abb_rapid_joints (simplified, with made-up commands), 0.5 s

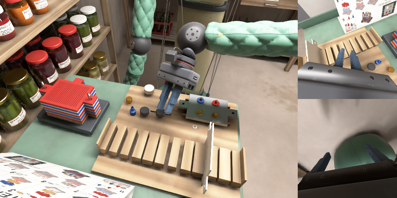R joints 23 -4 126 29 105 48 8, 267 -297 199, -36 34 -87, -87 -46 18, 110. L joints 70 40 -93 119 23 -72 -121, 760 63 1001, 71 -11 -69, -40 -88 -26, 19. Torso joints 815. Base. Camera 1115 158 1441, -62 -25 -74, -37 93 -1
T_ROB_R: MoveAbsJ [23.3,-4.2,125.7,28.8,105.4,47.6,7.9], v10, fine, tool0;
T_ROB_R: g_MoveTo 110.0;
T_ROB_L: MoveAbsJ [70.5,40.5,-92.7,118.6,23.5,-71.8,-120.7], v10, fine, tool0;
T_ROB_L: g_MoveTo 19.2;
Set_torso [814.7];
Set_base [0.0,0.0,0.0];

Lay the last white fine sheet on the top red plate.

T_ROB_R: MoveAbsJ [23.4,-4.2,125.7,28.8,105.4,47.6,7.8], v10, fine, tool0;
T_ROB_L: MoveAbsJ [70.7,48.5,-84.3,112.5,46.3,-76.5,-108.2], v300, fine, tool0;
